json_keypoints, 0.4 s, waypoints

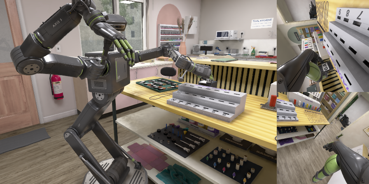R 290 -424 351, 0 0 -100, 100 0 0, 96, tips 15 -12 123, 21 106 124, 4 106 125, -13 107 122, -28 104 102. L 623 187 176, 38 75 -54, -89 45 -1, 14, tips 15 -27 124, 15 -68 125, 6 -45 63, -10 -43 56, -22 -42 51. Base. Camera 582 -987 421, -34 90 -28, 94 35 -2
{"right": {"points": [290.0, -424.6, 470.6, 231.8, -424.4, 350.7, 347.8, -424.3, 350.5], "thumb": [14.9, -12.0, 123.1], "index": [21.1, 105.6, 124.2], "middle": [3.9, 106.3, 125.3], "ring": [-12.5, 106.7, 121.6], "little": [-28.2, 104.4, 102.2]}, "left": {"points": [577.2, 96.9, 241.2, 607.4, 194.3, 175.8, 638.2, 178.9, 176.1], "thumb": [15.1, -26.8, 124.1], "index": [14.7, -67.8, 125.0], "middle": [6.1, -44.5, 63.1], "ring": [-9.8, -42.6, 55.9], "little": [-21.9, -41.7, 51.0]}, "base": [0.0, 0.0, 0.000]}

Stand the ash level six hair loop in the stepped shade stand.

{"right": {"points": [289.8, -424.3, 470.8, 231.7, -424.1, 350.8, 347.7, -424.1, 350.7]}, "left": {"points": [577.4, 98.3, 237.1, 614.8, 192.3, 171.8, 632.9, 182.9, 171.9], "thumb": [16.0, -37.7, 121.2], "index": [16.2, -57.2, 122.3], "middle": [6.1, -44.6, 63.1], "ring": [-9.9, -42.7, 55.6], "little": [-21.4, -41.4, 50.9]}, "base": [-0.1, 0.1, 0.000]}
